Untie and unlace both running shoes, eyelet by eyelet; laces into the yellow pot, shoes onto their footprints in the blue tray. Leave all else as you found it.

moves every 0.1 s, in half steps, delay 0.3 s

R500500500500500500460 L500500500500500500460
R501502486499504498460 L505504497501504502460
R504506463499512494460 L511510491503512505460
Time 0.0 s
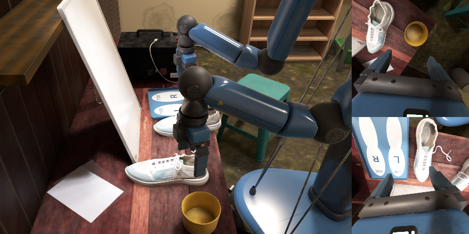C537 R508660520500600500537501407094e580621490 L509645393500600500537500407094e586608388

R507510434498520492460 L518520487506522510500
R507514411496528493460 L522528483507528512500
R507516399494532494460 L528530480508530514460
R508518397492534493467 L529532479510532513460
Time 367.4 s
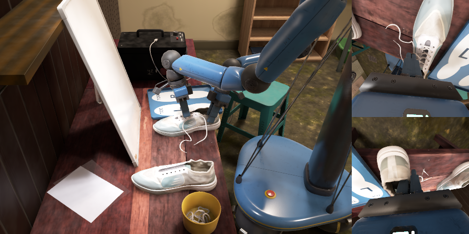C537 R534695501466589469535482408009e627633549 L510685496526595482487522597015e564624466

L500494500501500504500
L499484498505500511500
L505474503511502516500
L512464511514502521500
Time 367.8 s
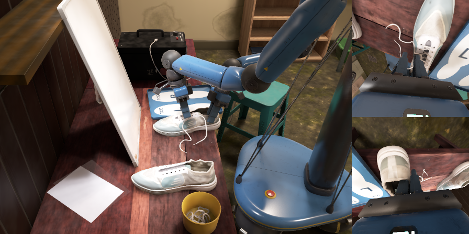C537 R534695501466589469535482408009e627633549 L511684496526595482487522597019e565625466

L521470529511500516500
L540494557504498501500
L545512570502498491500
L536514558499498490500
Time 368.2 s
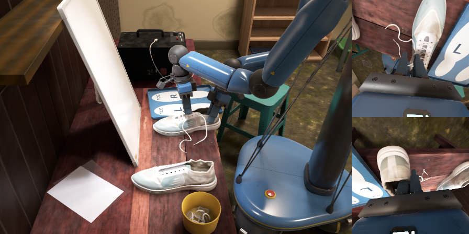C537 R534695501466589470534482408009e627633549 L513677499512599490485511598019e573628462

L523508537500498492500
L511504516
L503502503
hold
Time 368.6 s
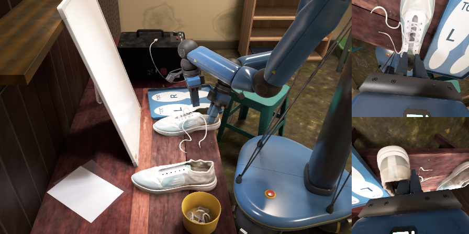C537 R534695501466589469534482408009e627633549 L521680511518598490485512598019e572627467

hold
L498512501494500493491
L498524499487500485500
L494528500484502480500
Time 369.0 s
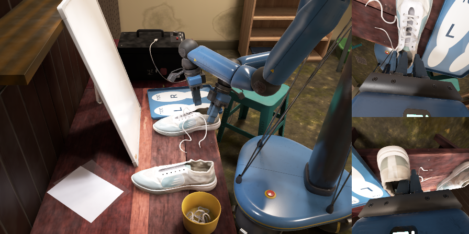C537 R534695501466589469534482408009e627633549 L522680512519598491484512598019e572627467

L492528500481502476500
L489518499484502480500
L486508496490502486500
L479506494494500493500
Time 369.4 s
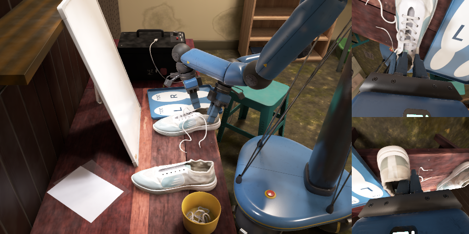C537 R534695501466589469534482408009e627633549 L521686512533592479488526596010e563621474

L473508493
L482508495
L494506500
hold
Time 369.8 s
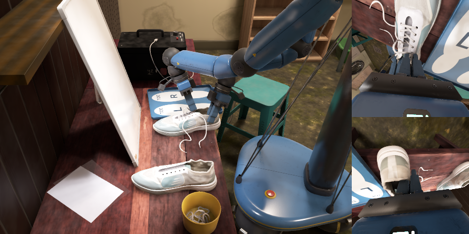C537 R534695501466589469534482408009e627633549 L516688510539588474491532594009e555615479

hold
L500504500500500500490
hold
hold
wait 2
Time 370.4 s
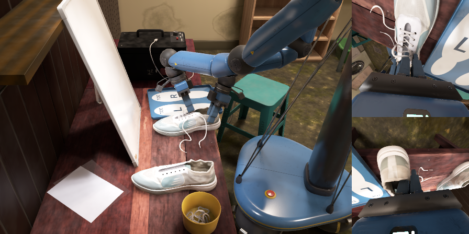C537 R534695501466589470534482408009e627633549 L516688511539588474491532594010e554615480

hold
L502502499502500499500
L503490495503500503500
L504480491506500507500
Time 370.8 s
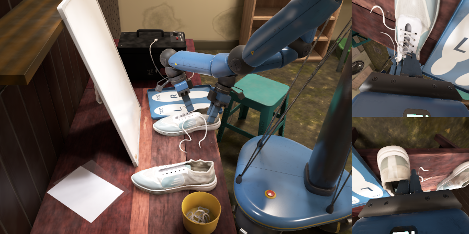C537 R534695501466589470534482408009e627633549 L515688510539588474490532594001e554615480

L500478487510500514500
L500480485516498520500
L498474478518498526500
L495464468519498528500
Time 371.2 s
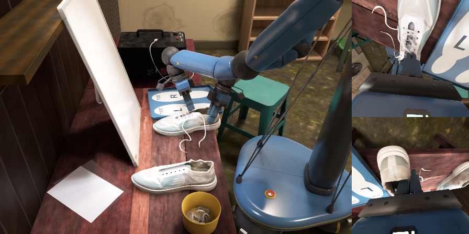C537 R534695501466589470534482408009e627633549 L516684508531593480488525596001e560620474

L495454460519498528500
L492450452516498527500
L491470442509498516500
L493498440502498501500
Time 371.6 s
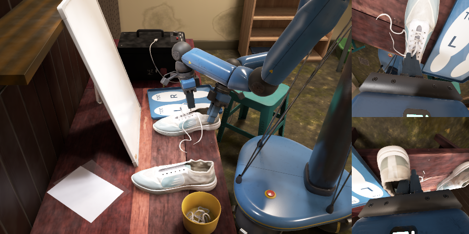C537 R534695501466589470534482408009e627633549 L515676501511599494483507598001e573628462

L494532450496498487500
L494552464493498477500
L495546476493498477500
L498530486494498485500
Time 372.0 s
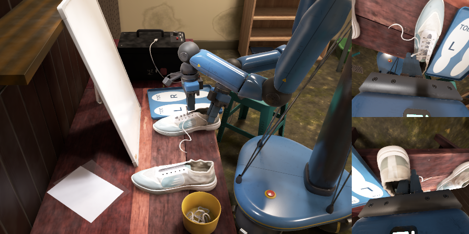C537 R534695501466589470534482408009e627633549 L514676490511599496481506598001e578630456

L500514494496500493500
hold
hold
L500500500500500500518
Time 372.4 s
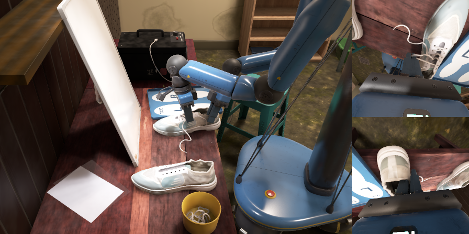C537 R534695501466589470534482408009e627633549 L513684486523597493481512598001e572629458

hold
hold
hold
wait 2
L500500500501500502500
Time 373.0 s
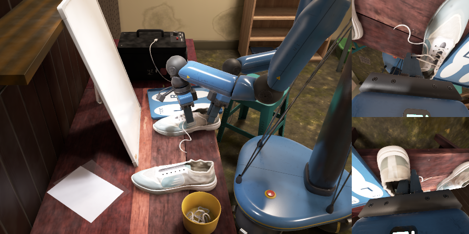C537 R534695501466589470534482408009e627633549 L513684486523597493481512598014e572629458

L504490499504500505500
L511480501505500511500
L519472515504502515500
L524470533504502515500
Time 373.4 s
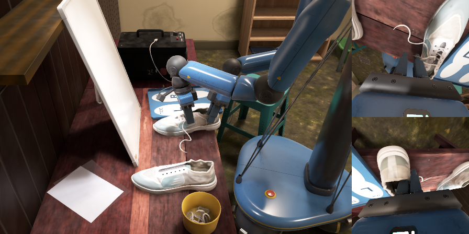C537 R534695501466589470534482408009e627633549 L514682486520598494481510598019e574629457

L521484556500502508500
L516500577497502497500
L513506582495502491500
L513508573495502491500
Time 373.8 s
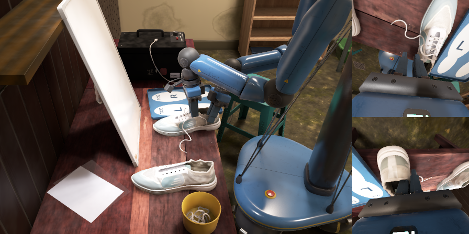C537 R534695501466589470534482408009e627633549 L519678496512599495482507598019e580631456

L510506557498502492500
L507504540498502494500
L504502520
hold
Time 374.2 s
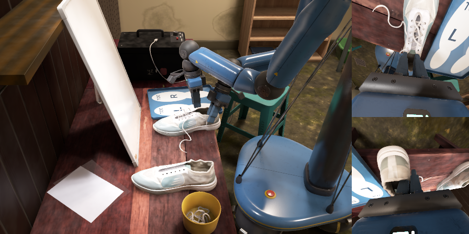C537 R534695501466589470534482408009e627633549 L521679509517598492484511598019e574628465

hold
hold
L499512498494500493491
L498526499490500486500
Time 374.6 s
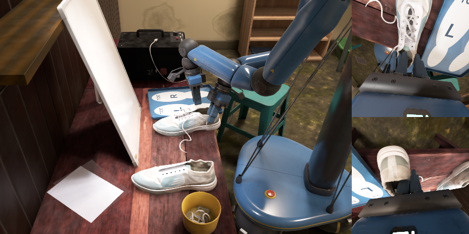C537 R534695501466589470534482408009e627633549 L522679512518598491484512598019e573627467

L494532500484502480500
L494530500481502476500
L489518499484502480500
L484510496487500485500
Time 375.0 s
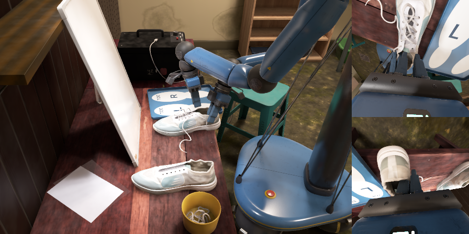C537 R534695501466589470534482408009e627633549 L521684512528595484487521597010e567624471

L477508494493500492500
L475508493
L484506496500500500500
L494506500
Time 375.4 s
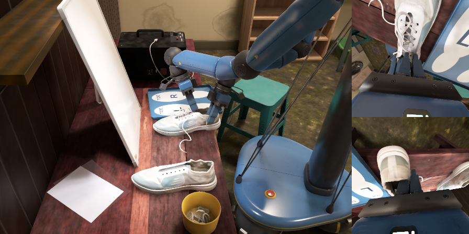C537 R534695501466589470534482408009e627633549 L517688511539588474491532594010e556616478

hold
hold
hold
L500504500500500500489
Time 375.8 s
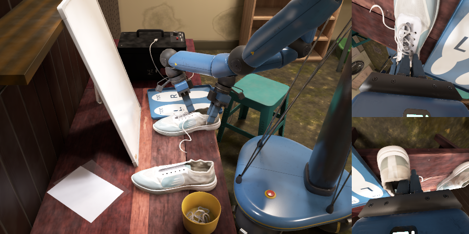C537 R534695501466589470534482408009e627633549 L516688511539588474490532594010e554615479

hold
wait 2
L502502499
L502490499503500503500
L504476499506500507500
